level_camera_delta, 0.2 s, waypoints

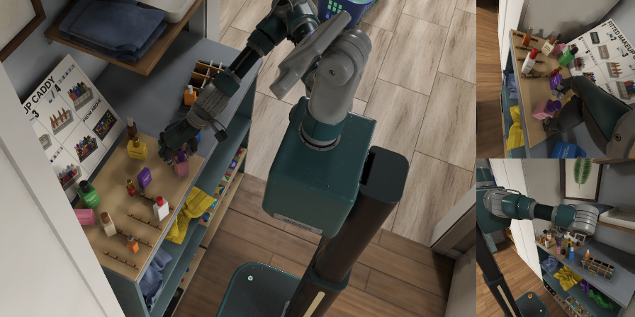R -93 1219 783, 0 100 0, -91 0 -42, 50, tips 15 14 124, 24 79 125, 7 79 125, -10 40 66, -21 39 60. Base. Camera 1321, 5 84 54, 100 -6 0

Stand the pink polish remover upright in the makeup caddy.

R502505500t500500500i500500500m500500500r500500500l500500500 B500500500
